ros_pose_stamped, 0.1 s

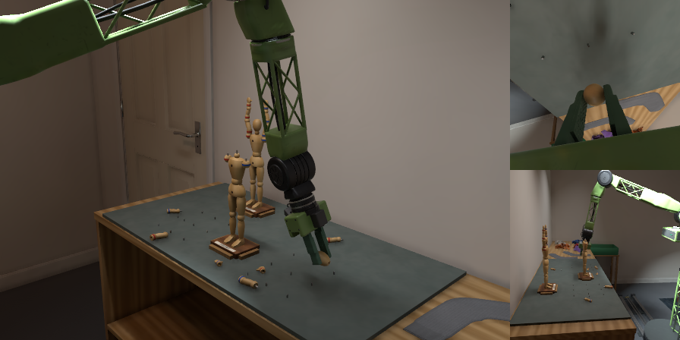R 892 -102 940, 23 -30 -93, 93 34 12, 28. Base. Camera 265 -1009 1487, 42 86 -28, 90 -43 1
pose: {position: {x: 0.8919, y: -0.1019, z: 0.9401}, orientation: {x: 0.572, y: 0.798, z: -0.057, w: 0.184}}
gripper: {position: 0.0284}
base: {forward: 0.0000, left: 0.0000, turn_left: 0.000}

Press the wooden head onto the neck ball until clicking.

pose: {position: {x: 0.8818, y: -0.0583, z: 0.9890}, orientation: {x: 0.606, y: 0.785, z: 0.027, w: 0.129}}
gripper: {position: 0.0000}
base: {forward: 0.0000, left: 0.0001, turn_left: 0.000}
